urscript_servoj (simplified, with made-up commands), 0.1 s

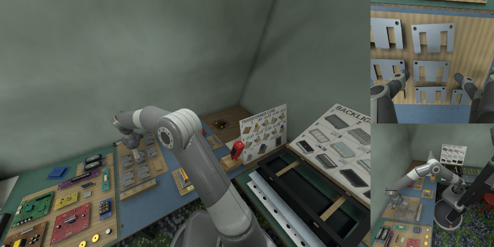R joints -49 46 16 75 -33 70 11, 414 566 52, 2 1 -100, 80 59 2, 104, tips 0 -65 176, 30 125 157, 0 62 178, -30 125 157. Torso joints 666. Base. Camera 21 173 735, 72 14 -68, 20 -98 0
servoj([-0.8509, 0.8007, 0.2719, 1.3101, -0.5786, 1.2242, 0.1886])
rq_move(82)
set_thumb([0.000, -0.065, 0.176])
set_index([0.030, 0.125, 0.157])
set_middle([0.000, 0.062, 0.178])
set_ring([-0.030, 0.125, 0.157])
set_torso([0.666])
set_base([0.000, 0.000, 0.0000])

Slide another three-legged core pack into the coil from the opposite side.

servoj([-0.8435, 0.8177, 0.2753, 1.3137, -0.5717, 1.1935, 0.1878])
rq_move(80)
set_middle([0.000, 0.063, 0.178])
set_base([0.000, 0.000, 0.0002])
